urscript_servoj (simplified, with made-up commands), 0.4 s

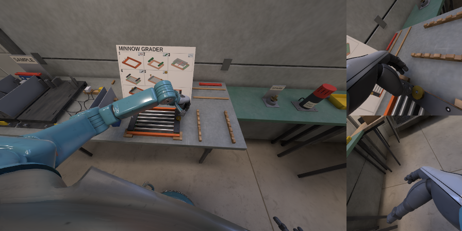R joints -29 74 -54 124 -49 -76 -132, 212 -398 783, 84 22 -49, 0 -91 -42, 96, tips 15 -12 123, 21 106 124, 4 106 125. L joints 50 30 -54 105 31 -76 37, 522 103 897, 1 0 -100, -94 34 -1, 39, tips 12 -22 123, 24 -75 126, 6 -76 126. Torso joints 320. Base. Head 18 52. Camera 135 24 1368, 58 19 -79, 32 -95 0
right: servoj([-0.5098, 1.2832, -0.9390, 2.1568, -0.8572, -1.3182, -2.3035])
right: rq_move(0)
right: set_thumb([0.015, -0.012, 0.123])
right: set_index([0.021, 0.106, 0.124])
right: set_middle([0.004, 0.106, 0.125])
left: servoj([0.8764, 0.5222, -0.9507, 1.8412, 0.5340, -1.3226, 0.6535])
left: rq_move(150)
left: set_thumb([0.012, -0.022, 0.123])
left: set_index([0.024, -0.075, 0.126])
left: set_middle([0.006, -0.076, 0.126])
set_torso([0.320])
set_base([0.000, 0.000, 0.0000])
set_head([0.3228, 0.9093])

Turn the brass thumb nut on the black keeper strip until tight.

right: servoj([-0.5106, 1.2832, -0.9394, 2.1569, -0.8587, -1.3190, -2.3025])
left: servoj([0.8571, 0.5077, -0.9650, 1.8908, 0.4969, -1.3594, 0.6982])
left: rq_move(147)
left: set_thumb([0.019, -0.020, 0.124])
left: set_index([0.024, -0.076, 0.126])
set_base([0.000, 0.000, -0.0001])
set_head([0.3208, 0.9091])
